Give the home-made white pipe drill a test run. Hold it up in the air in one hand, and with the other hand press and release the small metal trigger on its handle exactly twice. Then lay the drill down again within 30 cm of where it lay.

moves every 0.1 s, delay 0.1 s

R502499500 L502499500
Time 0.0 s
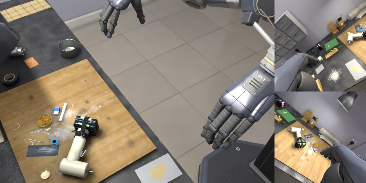C549 R495626426500600500416500446096t515488623i521606624m504606625r487607622l472604602e557628478 L550619336500600500584500555096t515512623i521394624m504394625r487393622l472396602e611618392

Lt507496501i500497499m500499500
Lt537473501i501491496m500491499r500496499
L501500500t558443487i503475486m500478495r498487495l497496497
R501499499 Lt551418467i505470479m500461483r496472485l494491493
Lt511412453i505470475m500464479r496469480l490484486
Lt486437463i503484485r497478484l491484485
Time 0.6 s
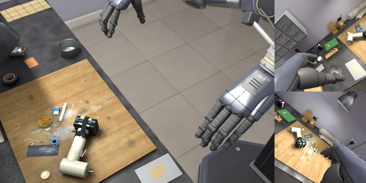C549 R495626426500600500416500446096t515488623i521606624m504606625r487607622l472604602e557628478 L550619337500600500584500554074t574461613i524373613m504370620r486379616l470394601e611618392

Lt480467480i501495494m500491491r499491492l494492492
Lt488490495i501498498m500499499l497497497
Lt493502506i501507506m500530520r500512510l499501500
Lt491511513i502516512m501585516r503561520l502525513
Lt484517516i502527518m501607475r506599492l512567505
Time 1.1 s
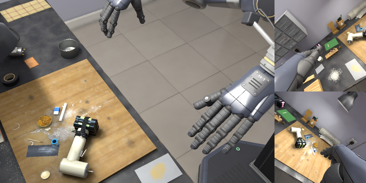C549 R495626426500600500416500446096t515488623i521606624m504606625r487607622l472604602e556628478 L550619337500600500584500554029t559399577i527361602m504349604r483358601l461382591e611618392

Lt478518513m501578444r507588450l517578471
Lt482511506r504545442l511552450
Lt491507501i500506503l507516461
Lt497502499i500503501m500500493l503499484
Rt500501500i500499500m500499500r500499500 Lt500503501m500499495r500499494l501499495
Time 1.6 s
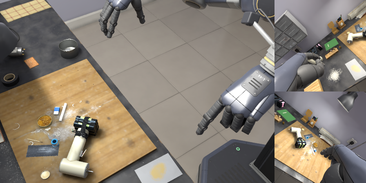C549 R495626426500600500416500446096t515488623i521606624m504606625r487607622l472604602e556628478 L550619337500600500584500555000t533419595i529388621m505460569r490463564l477464560e611619392

R499502495500501501500t500509501i500491501m500491500r500491500l500493504 L500501499501500502500t500502501
R494507487500502501500t500511501i500487501m500488500r500488500l500491505 L498502499503501504500t500502500r500499497
R489513477501504501500t500515501i500486501m500488500r500488500l501491504 L496505499505502506500
R484518468501506502500t500513500i500488500m500488500r500488500l501490504 L493508498507502509500
R481521463501506502500t500505500i500499500m500497500r500493500 L492511499509502511500
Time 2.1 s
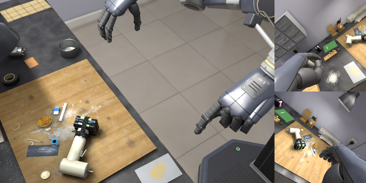C549 R492629421500600500414500448079t515499624i521593626m504595625r487595622l472596607e554629476 L549620337495600504585502553000t533422594i529390621m505459564r491462559l478463555e611619392

R480523461501507502500t500511500i500495500m500496500r500493500l500493502e482504480 L491511499509503512500
R480524460501508503500t500503500m500496500r500497500e482504478 L490511499510503513500
R480524460501508503500t500503500i500496500r500497500e482505476 L490512499511503514500
R480524461501508503500t500501500i500500499m500499500e482504474 L489513499511503514500
R480524463501508503500t501514499i500494500m500497500 L489513499510503514500
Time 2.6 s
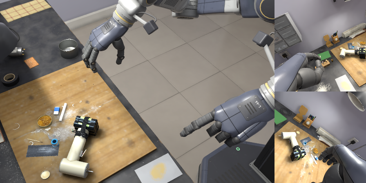C549 R480642400496600503408498460060t515510624i521585626m504586625r488586622l473586610e544632464 L542627337473594523586512550000t533422594i529390621m505459564r491462559l478463555e613623391

R482523464501509503500t499500500i500499500m500499500 L489513499511503514500
R483522466501509503500t500497500m500498500 L489513499511503514500
R484521468501508503500 L488514499511503514500e503511497
R485520470501508503500t500496500 L488514499511503514500
R486519473501509503500 L488513500511503514500
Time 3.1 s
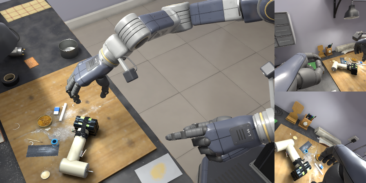C549 R469655380493600506403494475057t515511624i521583625m504585625r488585622l473586609e536633448 L534634337453577542584525549000t533422594i529390621m505459564r491462559l478463555e614630389

R488519475501509503500 L488514500511503514500
R489518477501508503500e493499475 L489513499511503514500
R490516479501507503500e494498476 L489513499510503514500
R492512484500506503500e496499480 L490511500509502512500
R495509488 L493508500507501509500
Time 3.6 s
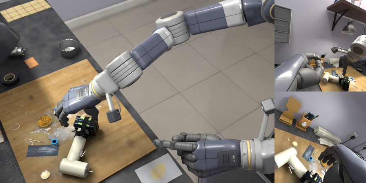C549 R462666367489599509401490491059t515510624i521583625m504584625r488585622l473586609e532633433 L526641337439553558579536550000t533422594i529390621m505459564r491462559l478463555e615637385

R498505494 L497504500504501506500
R501501498500500500500
hold
hold
hold
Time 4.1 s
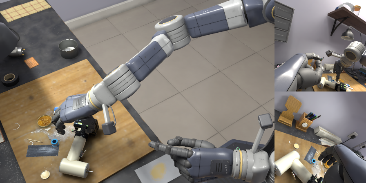C549 R460668364488599510401489493059t515510624i521583625m504584625r488585622l473586609e531633429 L524643337435543563576540551000t533422594i529390621m505459564r491462559l478463555e615640383

hold
hold
R502498499 L502498500
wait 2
R501500500
R501507501
R500515501
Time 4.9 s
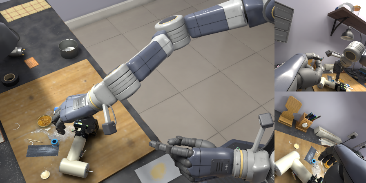C549 R460668364488599509401489493059t515510624i521583625m504584625r488585622l473586609e531633429 L524643338435543563576540551000t533422594i529390621m505459564r491462559l478463555e615640384

R500522501
R500526500
R500525500
R500521501
R501517500e502503499
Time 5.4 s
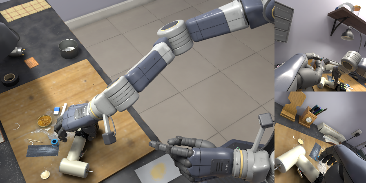C549 R459680364488599510401489493059t515510624i521583625m504584625r488585622l473586609e534638429 L524643338435544563576540551000t533422594i529390621m505459564r491462559l478463555e615640384

R501513500
R501508500
R501505500
hold
R501499500
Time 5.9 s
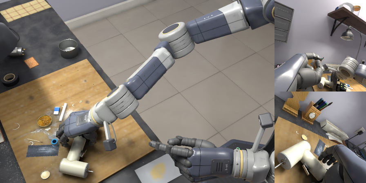C549 R459687364488599510401489493059t515510624i521583625m504584625r488585622l473586609e535640428 L524643338435543563576540551000t533422594i529390621m505459564r491462559l478463555e615640384

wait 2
Rt502515500i500489500m500489500r500488500
Rt502520501i502493502m499493503r499490501
Rt504531495i502485498m500486496r499490501
Rt505533490i501485498m500486496r500490500
Rt504534486i500485497m500486495r500490500
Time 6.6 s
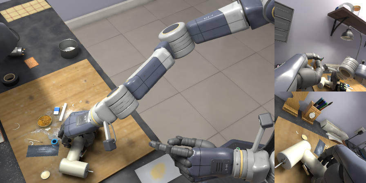C549 R459687364488599510401489493034t517526625i523575627m504575626r487575623l472586609e535640428 L524643338435543563576540551000t533422594i529390621m505459564r491462559l478463555e615640383

Rt503534484i499485497m500486494r500489499
Rt502534484m501486495r500489498 L502499499
Rt501533484r500488497
Rm501488495r500490498
Rt499534484
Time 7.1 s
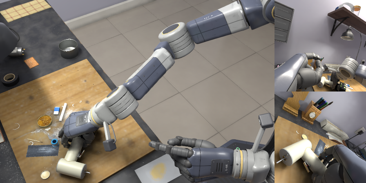C549 R459688365488599510401489493029t520529624i523576626m503570624r487567623l472586610e535640428 L524643337435543563576540551000t533422594i529390621m505459564r491462559l478463555e615640383

Rt499534484r501492498
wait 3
R502497500
hold
hold
R502492500
R502487500
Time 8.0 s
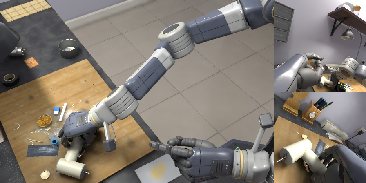C549 R459688364488599510401489493029t520529624i523576626m503570623r486566623l472586610e535640428 L524643337435544563576540551000t533422594i529390621m505459564r491462559l478463555e615640383

R502477499500500499500 L499501502
R503467499499500497500 L493503506
R504460498498501494500 L480508515500499500500
R505459499497501491500e488478496 L467513523e496492504
R508457498496501488500e487475495 L461515527500498500500e493490502
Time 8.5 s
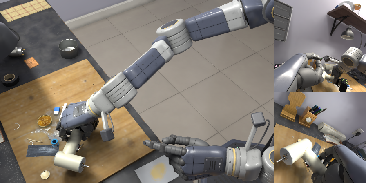C549 R460675364493599508400494494029t520529624i523576626m503570623r486566623l472586610e532636428 L519645340435543562576539552000t533422594i529390621m505459564r491462559l478463555e615639384

R510454498496501487500e488475492 L460514526e492492499
R515453495496501486500e489475490 L464513524500498500500e491495496
R517456495496502487500e491476489 L469512520500498500500e490495495
R513469496497501491500e494483492 L475509516500498500500
R507484498499500495500e498491496 L482506511499498500500
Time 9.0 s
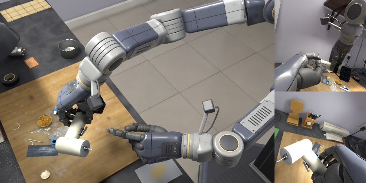C549 R467653362517599501402517496029t520529624i523576626m503570623r486566623l472586610e527623425 L498653354434544561575539554000t533422594i529390621m505459564r491462559l478463555e611635384

R504494500e499496497 L491503506
Re500498499
hold
hold
hold
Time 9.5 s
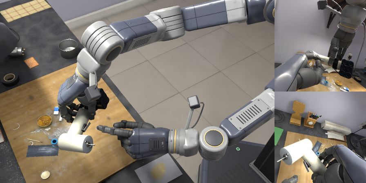C549 R469649362521598500402521496029t520529624i523576626m503570623r486566623l472586610e526621424 L492655357433544560574539554000t533422594i529390621m505459564r491462559l478463555e610634383

hold
R501498500
R501499500
hold
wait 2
L495501503
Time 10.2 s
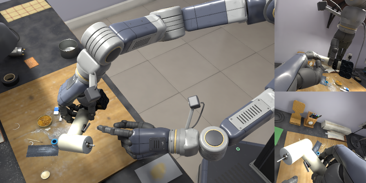C549 R468650362521598500402521496029t520529624i523576626m503570623r486566623l472586610e526621424 L492655357433544560574539554000t533422594i529390621m505459564r491462559l478463555e610635383

L489502506
L487503507
L488503507
L489503507
L490503506
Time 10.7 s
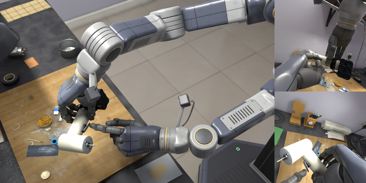C549 R468650362521598500402521496029t520529624i523576626m503570623r486566623l472586610e526621424 L486657360433544560574539554000t533422594i529390621m505459564r491462559l478463555e607634380

L490504508
L491504509
R505496496499499500500 L492504509500501499500
Rt494527487i501477497 L493504509
Rt493525488 L495503508
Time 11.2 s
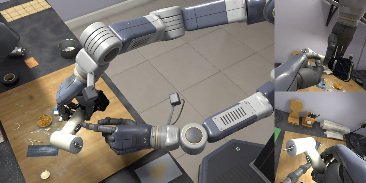C549 R467650363521598500402521498028t524535622i521583626m502573624r486566623l472586610e526621424 L481658362431543558572540556000t533422594i529387620m505459564r491462559l478463555e605635377

Rt494527487i502477497 Li499504502
hold
Li499505503
Li500507503
Li500508503
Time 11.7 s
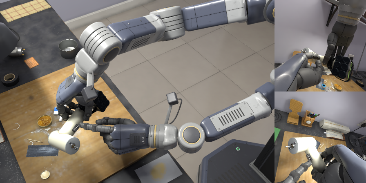C549 R467650363521598500402521499027t526537621i521585626m502574624r486566623l472586610e526621424 L480658362430542558572540557000t533422594i529386620m505459564r491462559l478463555e604635377

L500502506i500507503
L504500504i500508503
L509498502i499509503
L511497500
L512497499i500509503
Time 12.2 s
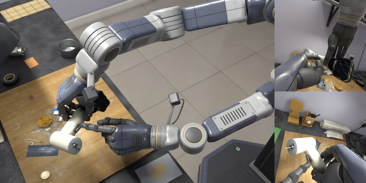C549 R468650363521598500402521498028t525536622i521584626m502574624r486566623l472586610e526621424 L482658361430543558572540557000t533422594i529388621m505459564r491462559l478463555e605635378

L513497498e501497504
L513497496e501497504
L509497497i500499500
Li500495498
Li500494498
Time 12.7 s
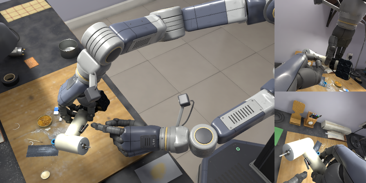C549 R469650362521598500402521496028t522532623i523580626m503572624r486566623l472586610e526621424 L487656359433544559574539555000t533422594i529396624m505459564r491462559l478463555e607634381

L502499499
hold
hold
hold
L502498499
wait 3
L497500500
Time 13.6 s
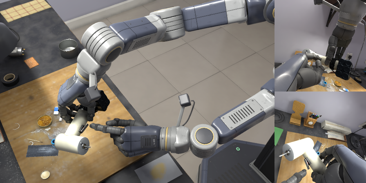C549 R468650362521598500402521496028t522532623i523580626m503572624r486566623l472586610e526621424 L487656359433544559574539555000t533422594i529391622m505459564r491462559l478463555e607634381

L492501500
L489502503
L490503506
L491504508
L492504510
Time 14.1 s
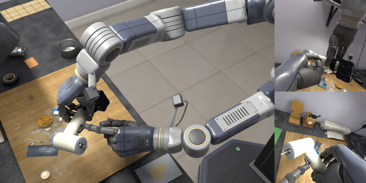C549 R468650362521598500402521497028t523533623i522581626m503572624r486566623l472586610e526621424 L483657360432544559573539556000t533422594i529390621m505459564r491462559l478463555e605634378

L492504511
Rt493527487i501477497r501493498 L493504511
Rt492525489 Li500504501
Rt493526487i502476497r501492498 L498503508i500505502
Li500506502
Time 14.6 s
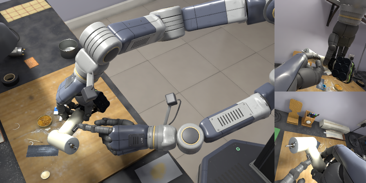C549 R467650363521598500402521499027t526537622i520585626m502574624r486566623l472586610e526621424 L479658361430543558572540557000t533422594i529386620m505459564r491462559l478463555e604635376

Li500505502
hold
Li500506503
L500501508
L505499504i500507503
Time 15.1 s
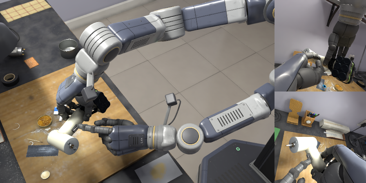C549 R467650363521598500402521499027t527537622i520585626m502574624r486565623l472586610e526621424 L479658361430542557571540557000t533422594i529386620m505459564r491462559l478463555e604635376

L510498501i500509503
L512497499e500496503
L513496497i501509503e500495504
L514495496
Rt496531485i500481497 L515494493
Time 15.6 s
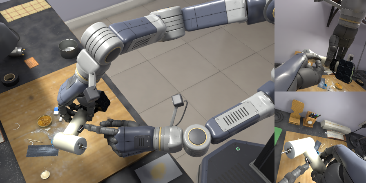C549 R468650362521598500402521497028t523533623i522580626m503572624r486566623l472586610e526621424 L484657359432543559573539556000t533422594i529392622m505459564r491462559l478463555e605634379

R501497500 L517493489i500497499
R500499501500499501500 L520492487i499494498
R498507502501498504500 L527489483
R496515503502497507500 L534486479e508501507
R494520504502496508500t497532484 L538484475e507501506
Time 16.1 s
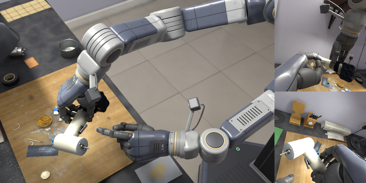C549 R468652362519598501402519495028t523532623i522580626m503571623r486566623l472586610e526622425 L494653353433544559574539555000t533422594i529392622m505459564r491462559l478463555e609635382

R494521504502495509500 L539483474i500499500e506502504
R495523503503495510500 L538485476e505504501
R496526503503495510500 L532487480e503504499
R496532503503494511500 L519492488e500502498
R497534503504494512500
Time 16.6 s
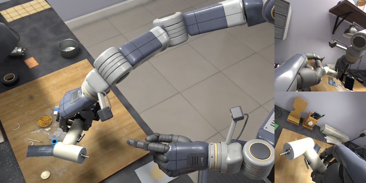C549 R463666364502600507401503487028t523532623i522580626m503571623r486566623l472586610e530631430 L513645341433544559574539555000t533422594i529390621m505459564r491462559l478463555e614637385

R499531501503495509500
R500525500501497505500
R500519501e504507501
R501515500500500501500e502504500
R501510500e502503498
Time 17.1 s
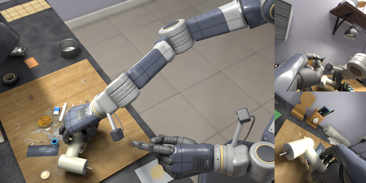C549 R461683365488599511403490479028t523532623i522579626m503571623r487565623l472586610e535640433 L514645340433544559574539555000t533422594i529390621m505459564r491462559l478463555e613637384

R502507500e502502498
R501503500e501501499
R502502500e500501499
L502499500
hold
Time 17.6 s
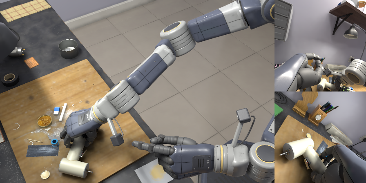C549 R461688366487599511403490479028t523532623i522579626m503571623r487565623l472586610e536641432 L514645340433544559574539555000t533422594i529390621m505459564r491462559l478463555e613637384

hold
Rt493506497i500510500m500509500r500509500
Rt490477500i500515499m500511501r500513501
Rt490474500i500515499m500512501r501515502
Rt495475500i500514498m500512500r501515501
R501501500t497489500i500504500m500512500r500510499
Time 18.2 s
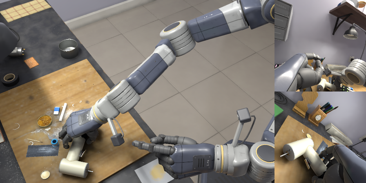C549 R461687365487599511403490479054t515517624i522592626m503581624r487577624l472586609e536641432 L514645340433544559574539555000t533422594i529390621m505459564r491462559l478463555e613637384

Rt497500500i499498500m501508500r500507497
Rt497504501m501503501
Rm501499501
Ri499499500
hold
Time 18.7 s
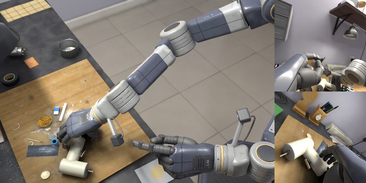C549 R461688365488599511403490479068t511510624i522594625m504592625r487588622l472587609e536641432 L514645340433544559574539555000t533422594i529390621m505459564r491462559l478463555e613637384

Rt500501500
hold
R501498500
R500493500
R498485499
R496472498
R496461497
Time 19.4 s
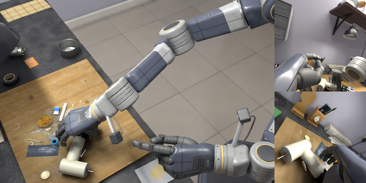C549 R460684365488599511403490479066t511511624i521594625m504591625r487588622l472587609e536640432 L514645340433544559574539555000t533422594i529390621m505459564r491462559l478463555e613637384

R501455500e490481502
R510455505e492483508
R521462512e499493515
R529472515e504500518
R528483513e505502516
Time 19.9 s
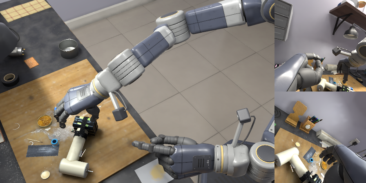C549 R465662368487599511403490479066t511511624i521594625m504591625r487588622l472587609e532633435 L514645340433544560574539555000t533422594i529390621m505459564r491462559l478463555e613637384

R522491510
R513496505
hold
hold
hold
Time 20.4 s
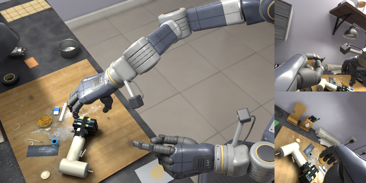C549 R472658372488599511403490479066t511511624i521594625m504591625r487588622l472587609e534635441 L514645340433544559574539555000t533422594i529390621m505459564r491462559l478463555e613637384

hold
hold
hold
hold
hold
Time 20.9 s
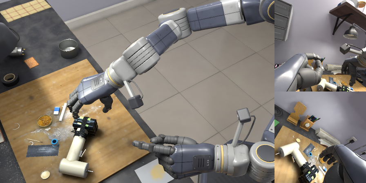C549 R472658372488599511403490479066t511511624i521594625m504591625r487588622l472587609e534634441 L514645340433544559574539555000t533422594i529390621m505459564r491462559l478463555e613637384

hold
hold
hold
hold
hold
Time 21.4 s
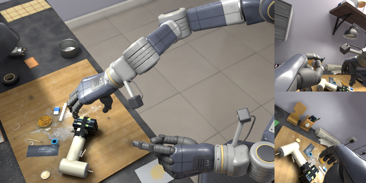C549 R472658372488599511403490479066t511511624i521594625m504591625r487588622l472587609e534634441 L514645340433544559574539555000t533422594i529390621m505459564r491462559l478463555e613637384

done
